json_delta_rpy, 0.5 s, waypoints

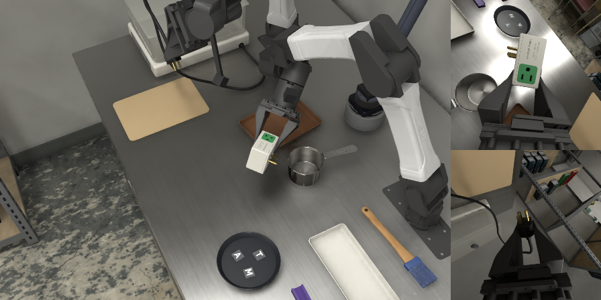R 415 -180 240, 60 -56 -57, 80 42 43, 24. L 304 43 113, 64 43 -64, 65 -75 15, 43. Camera 662 694 1030, -23 -58 -78, -90 43 -5

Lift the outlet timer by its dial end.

{"right": {"position": {"x": 11.7, "y": -34.7, "z": -74.6}, "rotation": {"roll": 8.8, "pitch": 22.0, "yaw": 22.3}, "grip": 0.19}, "left": {"position": {"x": -42.1, "y": -35.7, "z": -7.3}, "rotation": {"roll": -2.0, "pitch": 5.8, "yaw": -6.3}, "grip": 0.44}}
